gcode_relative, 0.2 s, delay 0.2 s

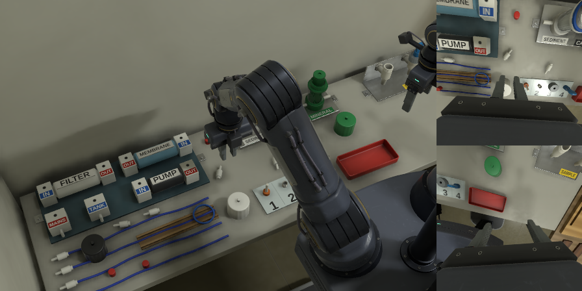R 311 -213 224, -1 0 -100, 34 -94 0, 80. L 408 279 140, 0 0 -100, 2 -100 0, 18. Base. Camera -337 638 1281, 55 -24 -80, -41 -91 0

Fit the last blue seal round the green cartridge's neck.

T1 G91 G1 X-0.1 Y0.3 Z0.1
T2 G91 G1 X-23.8 Y42.2 Z-15.1
